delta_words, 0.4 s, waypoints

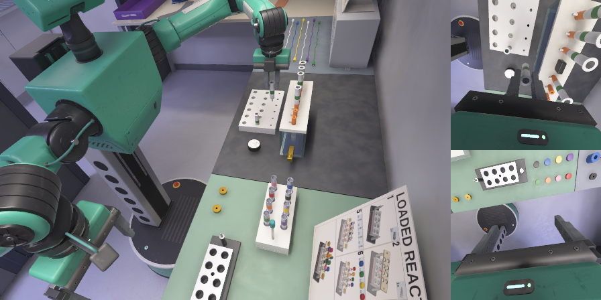R -267 427 149, 0 100 0, -28 0 -96, 110. L 84 523 754, 0 100 0, 96 0 -29, 21. Base. Camera 748, -11 74 67, 99 15 0

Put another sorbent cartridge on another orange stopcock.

R right 0 tipaway 0 L right 54 up 58 near 74 tipaway 0 close 21 B500500500
